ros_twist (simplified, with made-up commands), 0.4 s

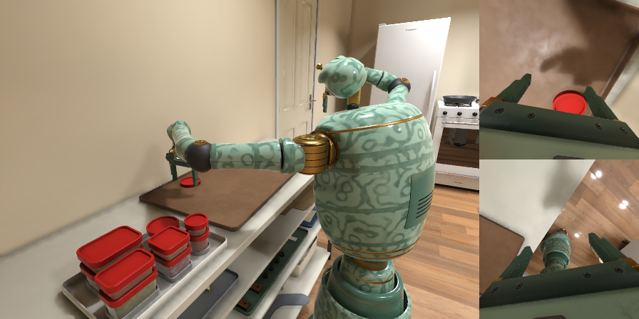R 411 -368 274, 1 0 -100, -42 -91 0, 110. L 588 416 60, 1 0 -100, 94 35 1, 104. Base. Camera -348 831 484, 76 -57 -33, -61 -79 -5

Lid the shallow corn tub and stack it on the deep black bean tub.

right_twist: {linear: {x: 0.000, y: 0.000, z: 0.000}, angular: {x: 0.00, y: 0.00, z: 0.00}}
right_gripper: {position: 0.110}
left_twist: {linear: {x: 0.000, y: 0.000, z: 0.000}, angular: {x: 0.00, y: 0.00, z: 0.00}}
left_gripper: {position: 0.104}
cmd_vel: {linear: {x: 0.095, y: -0.070}, angular: {z: 0.004}}
